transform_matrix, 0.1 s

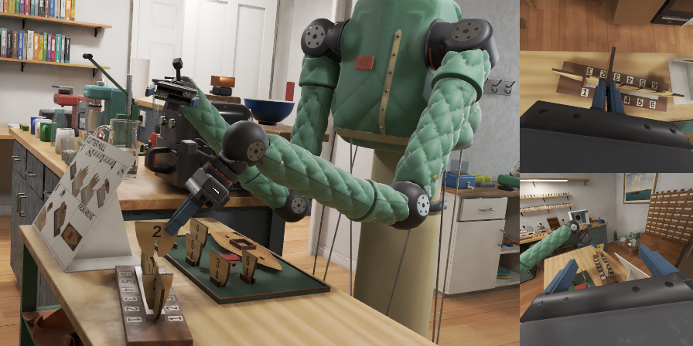R 679 -310 395, 78 63 -7, 63 -76 15, 110. L 1014 89 178, 51 -35 -79, -56 -83 0, 5. Base. Camera 1767 903 466, -77 -62 -15, -64 76 9
right matrix: -0.038 0.629 0.776 0.679 0.161 -0.763 0.626 -0.310 0.986 0.149 -0.072 0.395; gripper: 0.110
left matrix: 0.652 -0.562 0.509 1.014 -0.443 -0.827 -0.346 0.089 0.615 0.000 -0.789 0.178; gripper: 0.005
base: 0.000 0.000 0.000

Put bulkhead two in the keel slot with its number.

right matrix: -0.038 0.629 0.776 0.679 0.162 -0.763 0.626 -0.310 0.986 0.149 -0.073 0.395
left matrix: 0.652 -0.562 0.509 1.014 -0.443 -0.827 -0.345 0.088 0.615 0.000 -0.789 0.168; gripper: 0.000
